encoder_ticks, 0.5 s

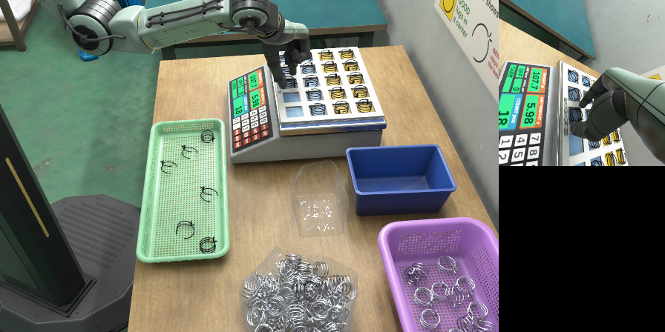R joints 79 32 78 33 -90 -75, 316 -600 146, -1 -19 -98, 100 -3 0, 19, tips 19 29 149, 20 84 150, 8 52 86, -13 49 77. Torso joints 654. Base. Camera -580 -956 822, 62 33 -71, 43 -90 -4
2944,2414,2932,2428,1025,1197,19,19,29,149,20,84,150,8,52,86,-13,49,77,654,0,0,2048

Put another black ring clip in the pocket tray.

2973,2342,3112,2429,941,1260,20,20,29,149,19,83,150,8,52,89,-13,49,79,654,0,0,2048
